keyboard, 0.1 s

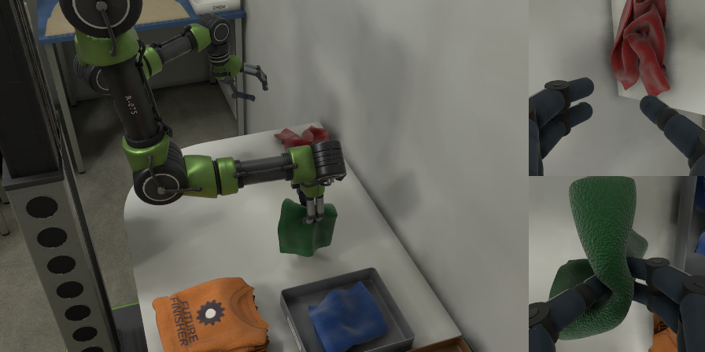R 110 980 998, 0 100 0, 33 0 -95, 6, tips 0 -11 142, 12 12 144, -12 12 145. L -18 928 1473, 74 67 3, -67 74 -4, 39, tips 0 28 146, 12 -27 147, -12 -28 147. Base. Camera 1152, 0 65 76, 100 0 0

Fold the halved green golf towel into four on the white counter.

R> d5 s11 x6
